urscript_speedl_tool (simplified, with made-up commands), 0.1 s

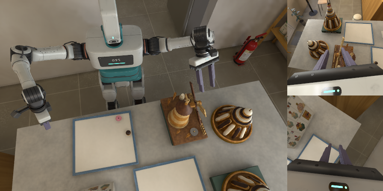R -475 890 283, -21 97 -15, -58 0 81, 32. L 323 772 440, 28 80 -54, -89 0 -46, 53. Base. Camera 1204, 1 89 45, 100 -2 0

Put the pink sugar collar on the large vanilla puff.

right: speedl(in_tool([0.000, 0.000, 0.000, 0.00, 0.00, 0.00]), a=5)
right: rq_move(192)
left: speedl(in_tool([-0.124, 0.255, -0.030, 0.00, 0.00, 0.00]), a=5)
left: rq_move(149)
set_base([0.000, 0.000, 0.00])
